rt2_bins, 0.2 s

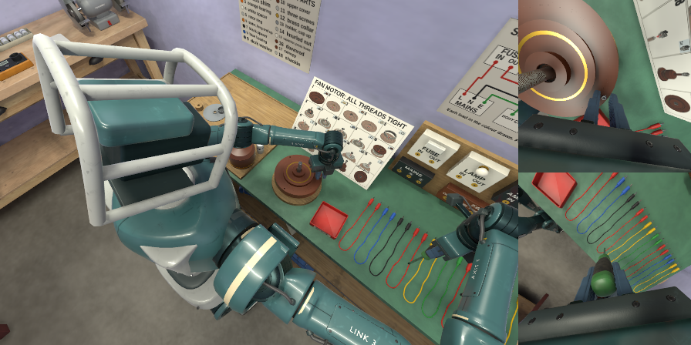R 401 -508 272, 0 0 -100, 89 -46 0, 29. L 497 -118 92, 0 0 -100, 78 -62 0, 17. Base. Camera -10 -288 928, 36 37 -85, 67 -74 -3

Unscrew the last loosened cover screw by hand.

0 128 128 128 128 128 128 254 128 128 128 128 128 42 216 128 128 128
